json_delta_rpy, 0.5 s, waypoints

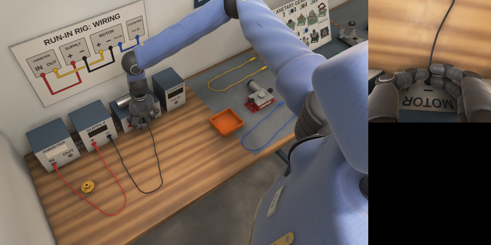R 701 -506 39, 2 -2 -100, 61 80 0, 2, tips 0 -13 159, 15 10 161, -15 12 161. Base. Camera 241 258 1142, 21 -58 -79, -95 -30 -3

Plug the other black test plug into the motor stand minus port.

{"arm": {"position": {"x": 2.3, "y": -2.0, "z": -1.7}, "rotation": {"roll": 0.0, "pitch": -0.3, "yaw": -0.3}, "grip": 0.00, "thumb": {"thumb_x": 0.0, "thumb_y": 18.9, "thumb_z": -13.0}, "index": {"index_x": 0.0, "index_y": -14.6, "index_z": -8.7}, "middle": {"middle_x": 0.0, "middle_y": -16.0, "middle_z": -9.3}}, "base": {"forward": 0.7, "left": 0.2, "turn_left": 0.0}}
